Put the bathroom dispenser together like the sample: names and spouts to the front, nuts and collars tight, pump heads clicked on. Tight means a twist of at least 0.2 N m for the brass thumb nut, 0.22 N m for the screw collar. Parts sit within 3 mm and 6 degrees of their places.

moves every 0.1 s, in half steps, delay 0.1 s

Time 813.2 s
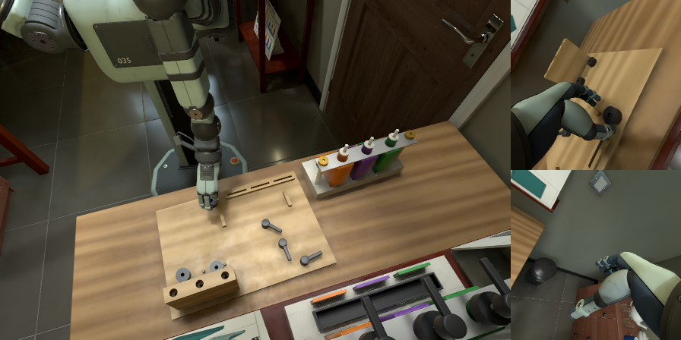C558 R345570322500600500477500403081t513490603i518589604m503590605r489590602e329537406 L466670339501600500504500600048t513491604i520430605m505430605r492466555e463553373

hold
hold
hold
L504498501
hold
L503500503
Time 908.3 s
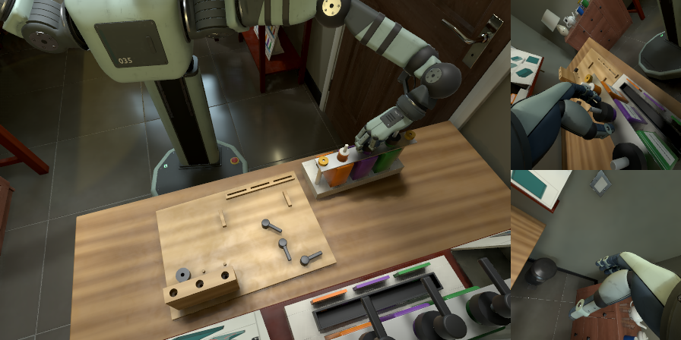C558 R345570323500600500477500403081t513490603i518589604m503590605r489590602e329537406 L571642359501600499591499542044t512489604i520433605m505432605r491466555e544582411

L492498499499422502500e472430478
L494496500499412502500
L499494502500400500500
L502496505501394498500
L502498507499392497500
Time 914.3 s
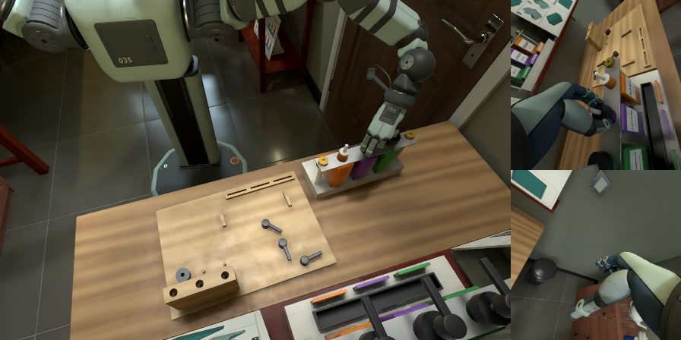C558 R345570323500600500477500403081t513490603i518589604m503590605r489590602e329537406 L570643359500600500562500579028t514481605i520441605m505441605r491465547e537566408

L501498503499574497500t498490498i500504499m501504499e527568519
L499498502500580500500t500495499i500502500m500502500e509548493
L495498502501592503500t501500500i499500500m499500500r500501501
L493498502501554503500t501501500i499500500m499500500
L496498500500482500500t500501500i500499500m500499500
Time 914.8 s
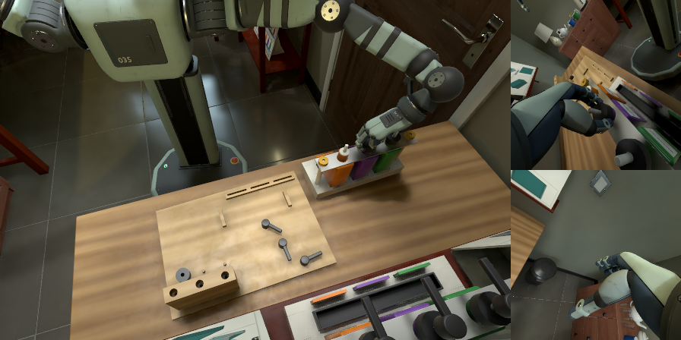C558 R345570322500600500477500403081t513490603i518589604m503590605r489590602e329537406 L571643359501600499599500516030t515482605i519440606m504440605r491465547e543585407

L497496501499432497500t499501500
L497498503498420499500t499502500i500498500m501498500
L495498502499422502500t499506500i500494500m500494500r500500501e484450496
L492498499499420502500t499506500i500493500m500493500r500501504
L493498497499408502500i500495500m500495500r500501505
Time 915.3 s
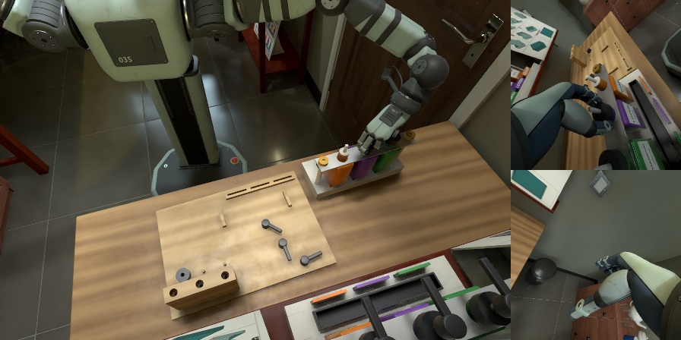C558 R345570323500600500477500403081t513490603i518589604m503590605r489590602e329537406 L570643359501600500568500573041t513487605i520434606m505434605r491466549e540572409

L500494500500396500500t499502500r500501505
L502494507500390500500m501500500r500500504
L501498509499390497500e426422474
L500500506501390498500
L499500502501392498500t500497500i500502500m500502500r500500501
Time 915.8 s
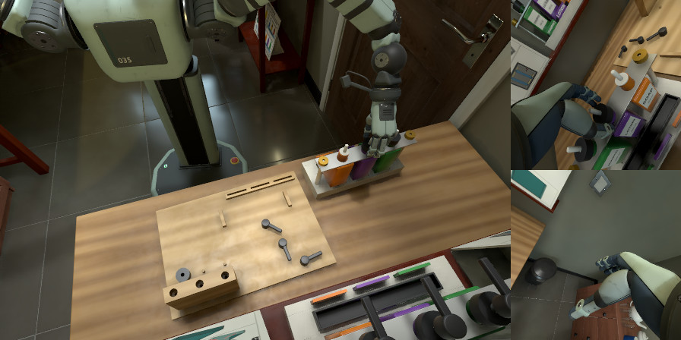C558 R345570323500600500477500403081t513490603i518589604m503590605r489590602e329537406 L571643359500600500488500599045t513490605i520432606m505433605r491466555e526553402

L498498499500392500500t500493500i500506500m500506500
L496500500500392500500t500490500i500509500m500509500
L496500500501390498500t500493500i500505500m500505500
L497500501501416498500t500495499i500503499r500500499
L498500499500494500500t501492498i500504499m500504499r500500498
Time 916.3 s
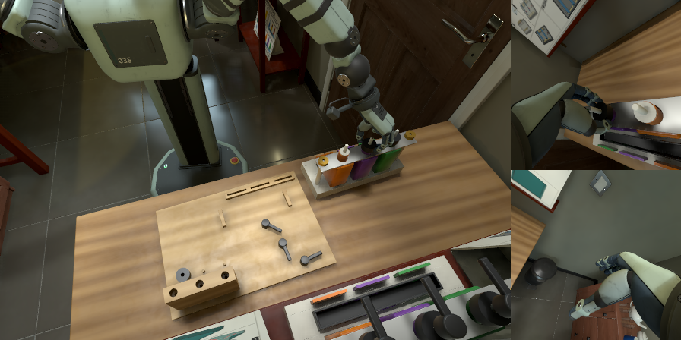C558 R345570322500600500477500403081t513490603i518589604m503590605r489590602e329537406 L570642359500600500409500542030t512482605i520439606m506439605r492466555e501545387

L500500500499570502500t502489498i499506499m500506498r500500497
L501500503499604502500t502493498i499504499m500505498
L501500503500610500500t501495499r500500498
L500500500500612500500t500493499r500500498
L498498499498612499500t499491498i500504499r500500498
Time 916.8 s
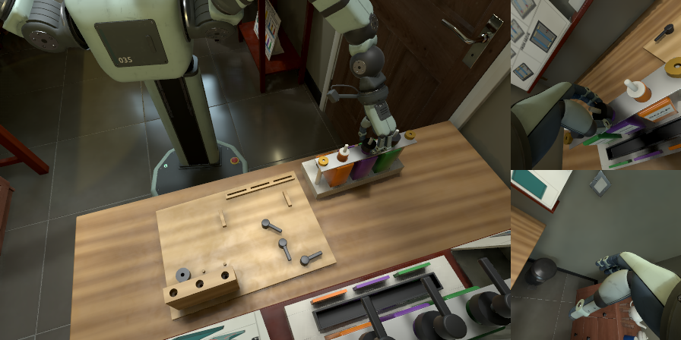C558 R345569323500600500477500403081t513490603i518589604m503590605r489590602e329537406 L571643359500600500467500594029t514481604i519440605m505440605r492466552e519548399

L498498499498610499500t499490498r500500498
L497500501500610500500t498491498r500500498
L497500501499608502500t499492498r500499498
L496500500499604502500r500499498
L499500502500590500500t500490498
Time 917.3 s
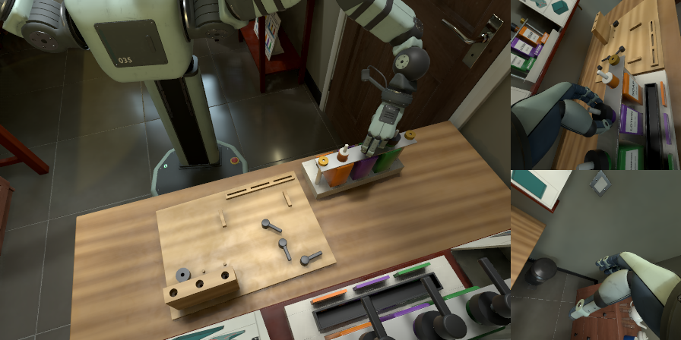C558 R345570323500600500477500403081t513490603i518589604m503590605r489590602e329537406 L570643359500600500560500580029t513482604i520441605m505441604r491466549e539569408

L501498503499578497500i500503500r500499499e539586528
L500498504499574497500t499492499i500502500m500502500e519556512
L494496504500586500500t499499500i500502500m500500501e502544479
L494496504501592503500t498502500i500502499m500499500r500501501
L492496503501562503500i500501500
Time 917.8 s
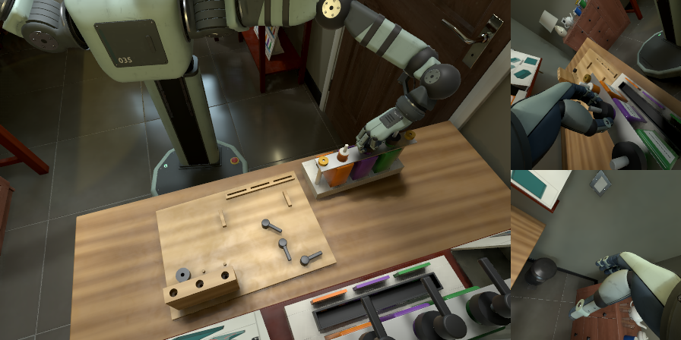C558 R345570323500600500477500403081t513490603i518589604m503590605r489590602e329537406 L571643359501600499599499517030t516482604i520440605m505440605r491465548e543585407

L494496500499524502500t498502500i500499500m500499500
Lm500499500
Lt499504500i500497500m500496500
Lt499505500i500495500m500494500r500500502
Li500495500r500500504
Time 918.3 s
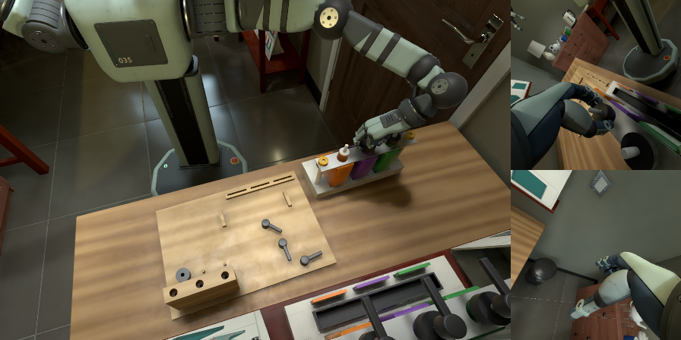C558 R345570323500600500477500403081t513490603i518589604m503590605r489590602e329537406 L571643359500600498600500507035t514485604i520437605m505437605r492466549e543587406

Lt499503500r500501505
L497498501501490498500i500498500r500500504
L499498502501456498500m500499500r500500503
L499498502501422498500
L499500504498416499500
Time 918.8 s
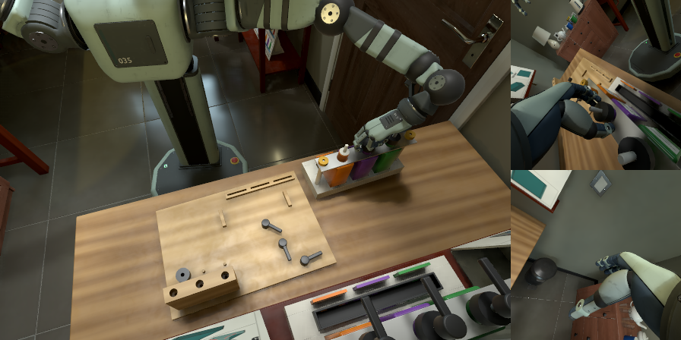C558 R345570322500600500477500403081t513490603i518589604m503590605r489590602e329537406 L571643359502600500594498535044t513489604i520433605m505433605r492466555e544583410

L495498502497424501500e493454508
L493498502499428502500
L494498500501418503500
L497496501499404502500
L500496504498394499500
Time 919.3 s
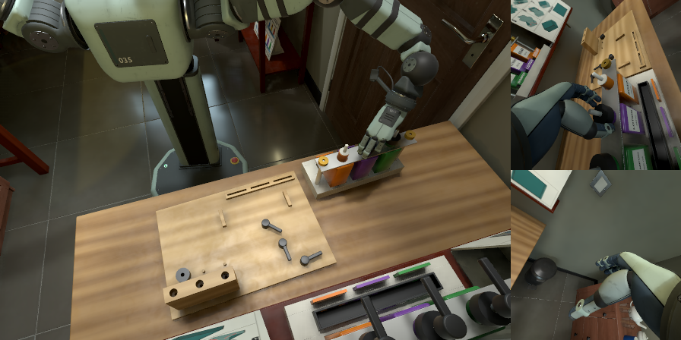C558 R345570322500600500477500403081t513490603i518589604m503590605r489590602e329537406 L570643358500600500553500585044t513489604i520433605m505432605r492466555e539569408

L502496507501392498500
L500498504501392498500
L499500502501392498500t500499500
L497500501501390498500t500495500i500504500m500504500
L497500501500390500500t500492500i500507500m500507500
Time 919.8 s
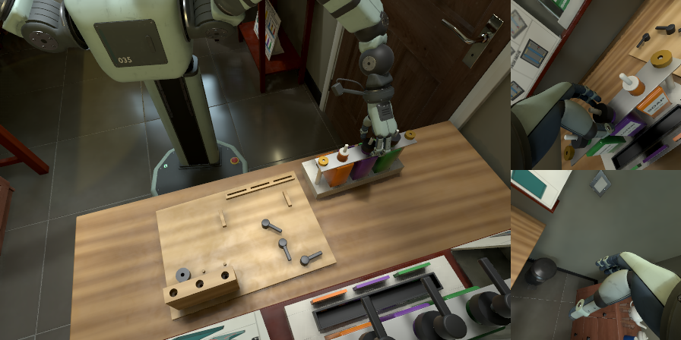C558 R345570323500600500477500403081t513490603i518589604m503590605r489590602e329537406 L571643359500600500450500587042t513488604i520434605m505433605r492466555e515546396

L497500501500392500500t499490500i500510500m500510500
L497500501501394498500t500498500i500501500m500501500
L497498501501454498500t500494499i499502500m500501500r500500499
L497500501500536500500t502490497i499503499m500504498r500500497
L501502503499592502500
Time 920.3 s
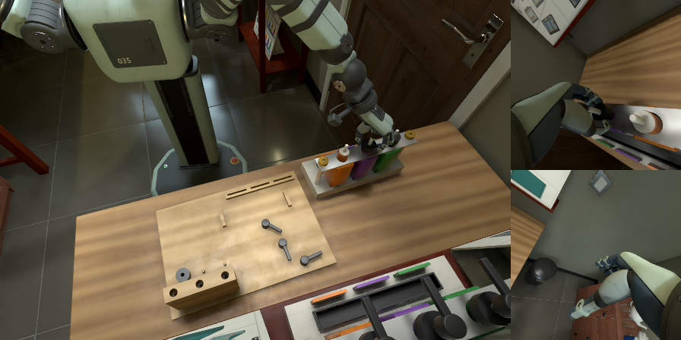C558 R344570322500600500477500403081t513490603i518589604m503590605r489590602e329537406 L570643359500600500415500552029t513480604i520439605m505438605r492466554e504545388

L503500503499610502500t501491498i500506499m500507498
L502500501500612500500t498492499r500500498
L501498498500612500500t495492499r500500498
L498498499500612500500t491492498r500500498
L502500501498612499500
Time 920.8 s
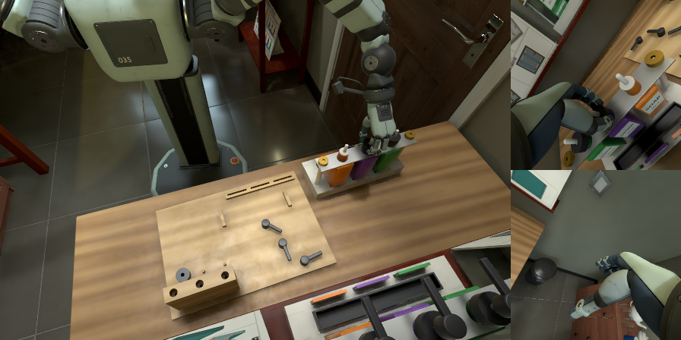C558 R345570323500600500477500403081t513490603i518589604m503590605r489590602e329537406 L570643359500600500485500599024t520479604i520444605m505441604r492466551e521549400

L506502502497612501500t489493498r500499498
L506502502499610502500
L510502502501602498500m500502500r500499498
L512502502500588496500t489494499i500502500m500505500r500499498e552600537
L512500502499578497500t494498500e530572527
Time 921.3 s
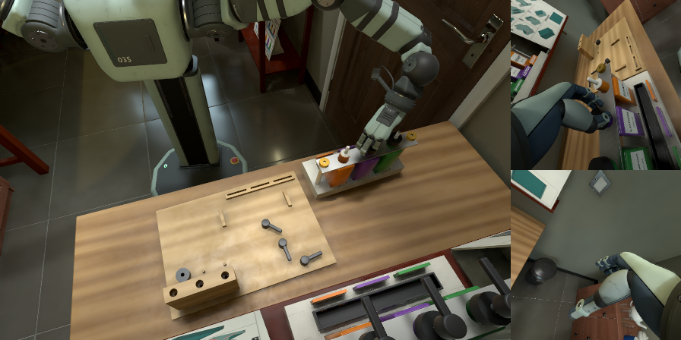C558 R345570323500600500477500403081t513490603i518589604m503590605r489590602e329537405 L570643359501600499576499565012t520468601i520446604m505442605r491465548e542576410

L507498503500584500500t495503501i500501500m500503499r500500501e512558496
L506498502500596500500t499506501i500499500m500501499e496550460
L504496501499554502500t498507502i500498500m500499499
L501498498499480502500t497508502i500497500
L503498499501428498500t496509502i500497500m500498499
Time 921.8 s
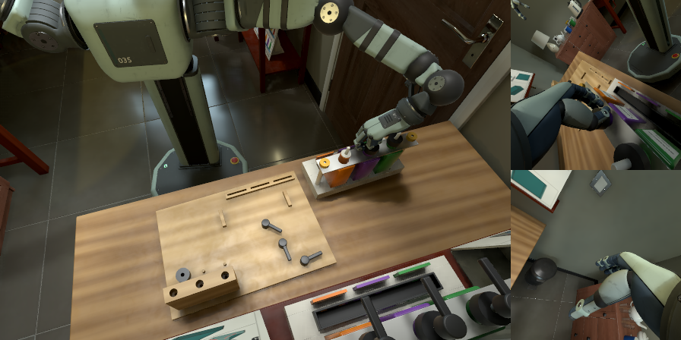C558 R345570322500600500478500403081t513490603i518589604m503590605r489590602e330537405 L571643359501600499597499525011t525466600i520445604m505441604r492465549e544584409

L502498501501418498500t495510502i500497500m500498499e499464519
L499498497500422500500t492515503i500494501m500495500r500501501
L498498495499426504500t490520503i500490501m500491501r500501504
L498496495499414502500t488520502r500501504
L500496500500400500500t486515500m500497501r500501504
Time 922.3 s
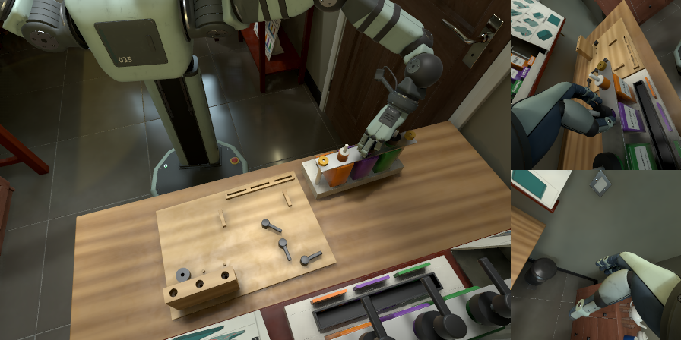C558 R345570322500600500477500403081t513490603i518589604m503590605r489590602e329537405 L571643358500600500563500578039t519486604i520436605m505433605r492466551e541573410

L500492506499390497500t494502500r500500503
L499494508499386497500t499495500i500501500m500501500r500500503
L498498506500386500500t503490500i500505500m500504500
L497500503500386500500t502489500i500508500m500507500r500500501
L497500501501386498500t501488500i500510500m500510500
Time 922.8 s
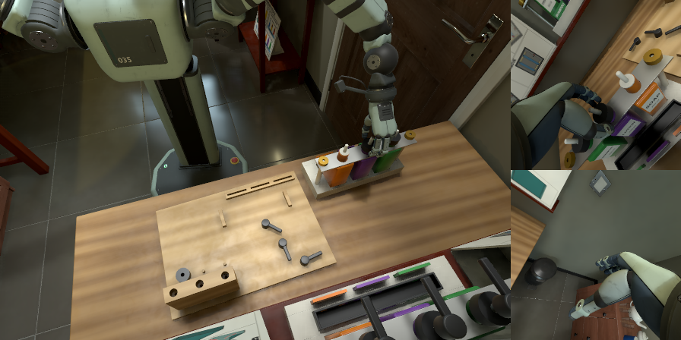C558 R345570323500600500477500403081t513490603i518589604m503590605r489590602e329537406 L571643359500600500469500595041t512488604i520435605m505434605r492466556e522550400

L497500501501392498500t501491500i500505500m500505500
L497498501501454498500t500502500i500500499m500505500
L498498499500532500500t502499499i499503499m500501499
L501500503499578502500t503494499i499506499m500504499r500500499
L501500503499590502500t502488498i499507499m500505498r500500497
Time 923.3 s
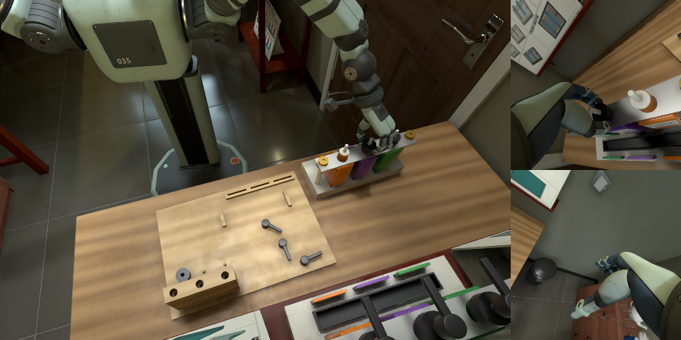C558 R345570322500600500477500403081t513490603i518589604m503590605r489590602e329537406 L570643359501600500438500578030t512483604i520440605m505440605r492466556e510545393

L499500502500592500500t500488498
L498500499500594500500t498491498i500506499m500503499
L498498499500594500500t498497500i500502500m500501500r500500501
L499498502500590500500t497501500i500499500m501500500r500500502
L503500503498562499500t497502500i500497500m500499500
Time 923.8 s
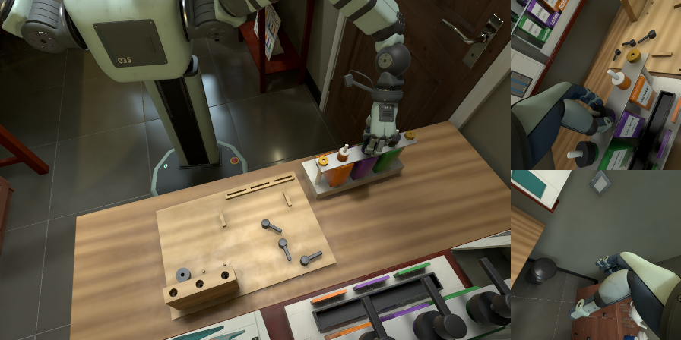C558 R345570322500600500477500403081t513490603i518589604m503590605r489590602e329537406 L570643359501600500515500599026t519480604i520443605m505441605r492466553e527554403

L503500503498528499500t496503500i500497500
L499500502t498502500i500498500m500499500
Lt499503500i500497500m500498500
Lt499506500i500493500m500493500
Lt498506500
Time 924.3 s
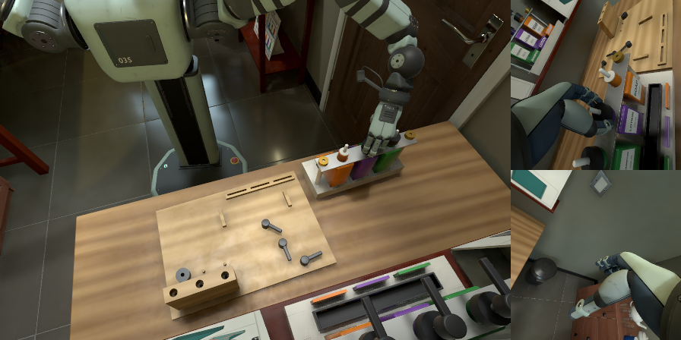C558 R345570322500600500477500403081t513490603i518589604m503590605r489590602e329537406 L571643359501600499535500594036t515486605i520437605m505437605r492466555e533560405

Lt498504500
Lt498501500r500500501
L497498501500492500500t499498500i500501500m500501500
L497498501500478500500
L497496503500470500500
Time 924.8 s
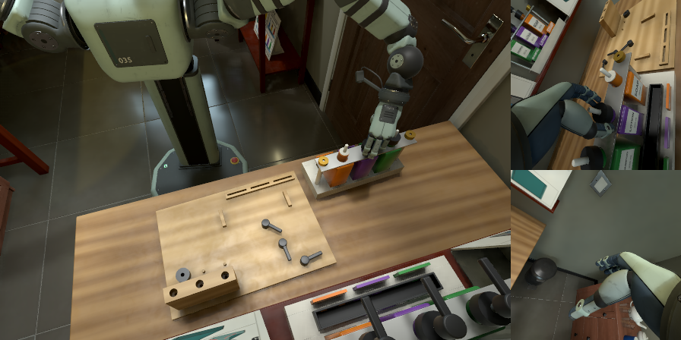C558 R345570323500600500477500403081t513490603i518589604m503590605r489590602e329537406 L571643359501600500528500596042t513488605i520434605m505433605r492466556e532559405

L497496503500466500500
L497496501500474500500
hold
hold
L499500502500500500500
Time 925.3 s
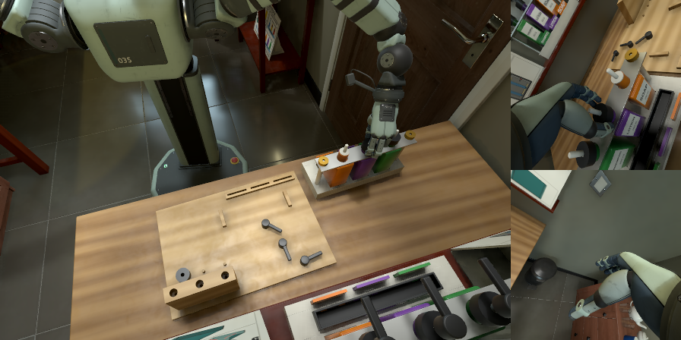C558 R345570322500600500477500403081t513490603i518589604m503590605r489590602e329537406 L571643359501600500511500599041t513487605i520434605m505433605r492466556e528555403

hold
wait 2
Lt500497500i500503500m500503500
Lt500493500i500507500m500507500
Lt500490500i500510500m500510500
L499498504500502500500t500496500i500505500m500505500
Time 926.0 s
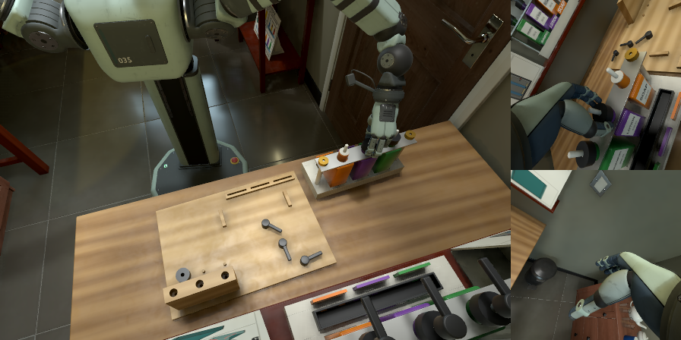C558 R345570323500600500477500403081t513490603i518589604m503590605r489590602e329537406 L571643359501600500511500599033t513483605i520438605m505438605r492466556e528555403

L497498503500504500500t499500500i500501500m500501500
L497498501500508500500t500490498i500504499m500504499r500500499
L500498500500526500500t501480495i499508498m500508497r500500497
L499498502500546500500t502473491i499512496m500512495
L499498502500556500500
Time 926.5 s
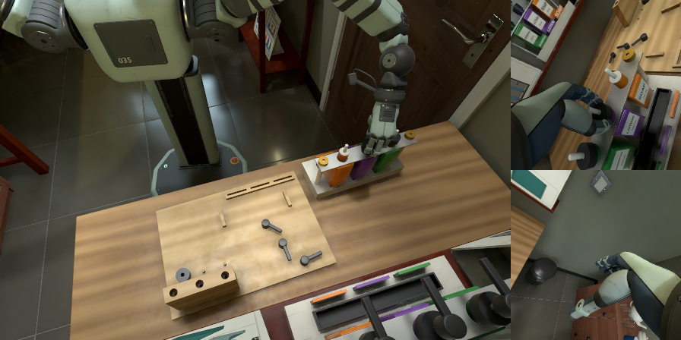C558 R345570322500600500477500403081t513490603i518589604m503590605r489590602e329537406 L571643359501600500524500597027t514481605i520441605m505441605r492466554e532559405

L497498501498558499500t499475491i498514496m500513495r500500498
L496498500497560501500t496475491m500512496r500500498
L495496502500556500500t493475491i499515496m500511496r500500498
L497496503500536500500t490475491m500509497r500500498
hold
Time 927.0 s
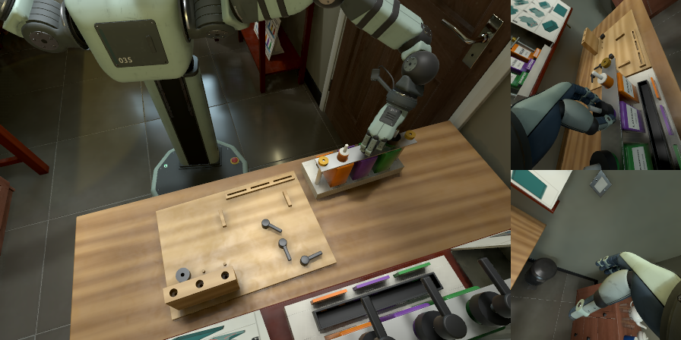C558 R346570322500600500477500403081t513490603i518589604m503590605r489590602e329537406 L571643359501600499567500574025t523480604i519440605m504444604r492466551e541573409

Lt487476491r500499498
Lt487477492i499515496m501507497r500499498
Lt495483496i499511498m501506498r500500499
L495498502500494500500t498494499i499504499m501502499r500501500
L495498502500486500500t502500500i499500500m500499500r500501501
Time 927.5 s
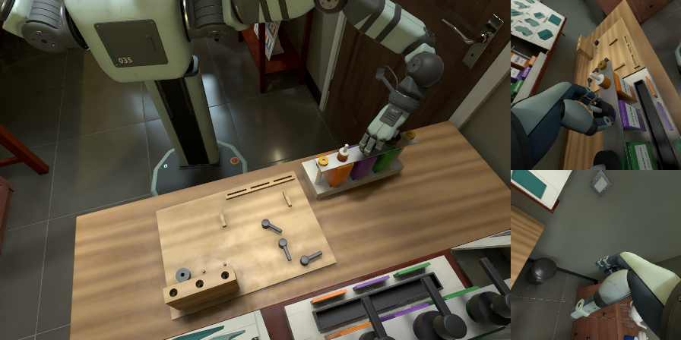C558 R345570323500600500477500403081t513490603i518589604m503590605r489590602e329537406 L571643359500600499568500573025t519480604i520440605m504444605r492465548e541573410

L497498503500480500500t501500500i500499500
L497498503500476500500t501500500i500499500m500499500r500500501
L497498503500458500500i500499500m500499500
L497498503500444500500t493499500i500503500m502499501r500500506
L499496504501458498500i500506500
